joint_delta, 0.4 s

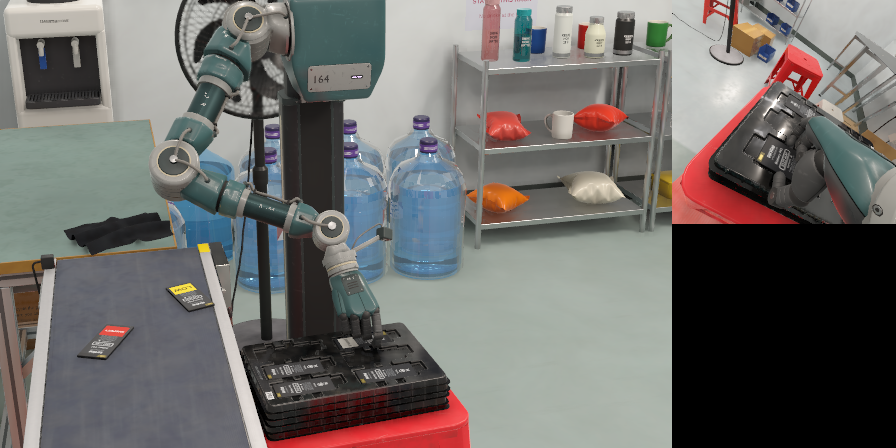R joints 39 34 -85 98 7 -55 84, 461 -12 569, -1 14 -99, 100 9 0, 27, tips 17 18 107, 16 76 108, 6 46 62, -10 43 56, -22 41 51. Torso joints 591. Camera 2036 -439 1435, -91 21 -36, 23 97 -1

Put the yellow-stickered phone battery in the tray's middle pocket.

R531524499561531460495510t499493506i499507506m500498507r500498506l501498505
